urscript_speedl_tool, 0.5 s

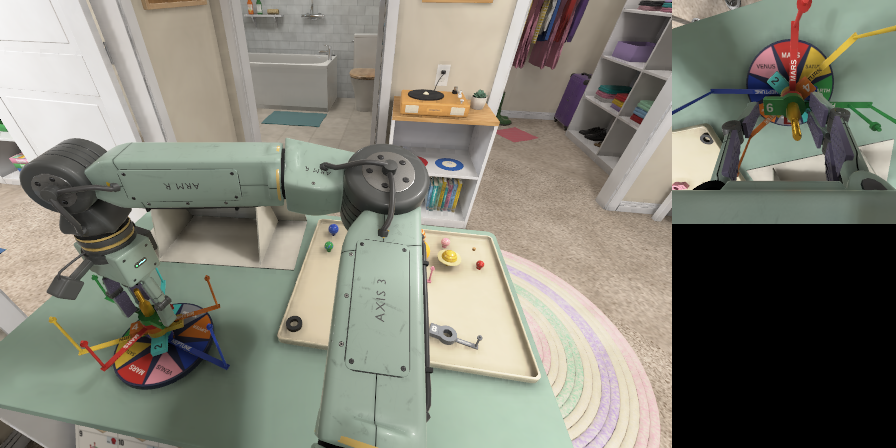R -307 420 321, 0 100 0, -92 0 39, 63. Base. Camera 533, 0 61 79, 100 0 0

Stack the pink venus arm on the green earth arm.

speedl(in_tool([-0.016, -0.017, -0.138, -0.01, 0.00, 0.02]), a=5)
rq_move(121)
set_base([0.000, 0.000, 0.000])
